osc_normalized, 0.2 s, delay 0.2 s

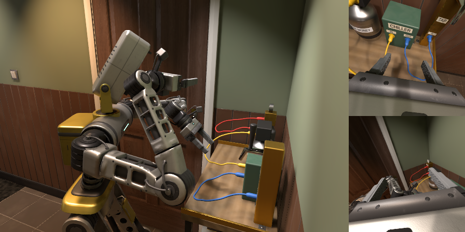R 324 -45 488, 52 85 -7, 85 -52 -4, 110. L 443 33 197, 72 -25 -65, -33 -95 0, 80. Base. Camera 347 -840 621, -5 95 -32, 100 5 0

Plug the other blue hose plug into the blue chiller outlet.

done
